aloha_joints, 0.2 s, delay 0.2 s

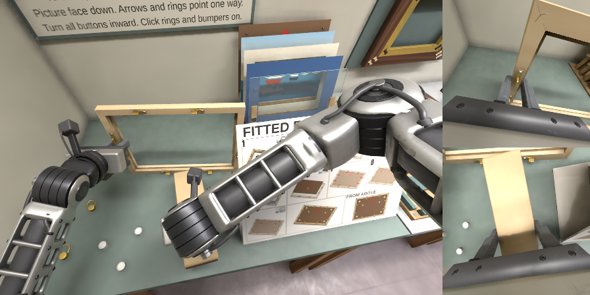R joints 79 -4 -116 113 -132 78 109, 276 81 66, 35 13 -93, 34 -94 0, 72. L joints -17 18 6 130 5 -52 16, 440 305 133, 87 9 -48, 11 -99 1, 21. Torso joints 484. Base. Head 5 50. Camera 116 6 533, 64 6 -77, 9 -100 0
[-0.298, 0.318, 0.099, 2.260, 0.095, -0.915, 0.288, 0.19, 1.382, -0.072, -2.019, 1.981, -2.307, 1.364, 1.901, 0.65, 0.484, 0.000, 0.000, 0.000, 0.087, 0.872]

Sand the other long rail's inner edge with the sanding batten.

[-0.229, 0.345, 0.096, 2.270, 0.135, -1.036, 0.290, 0.00, 1.331, -0.086, -2.075, 1.949, -2.359, 1.340, 1.908, 0.56, 0.485, 0.000, 0.000, 0.000, 0.087, 0.871]
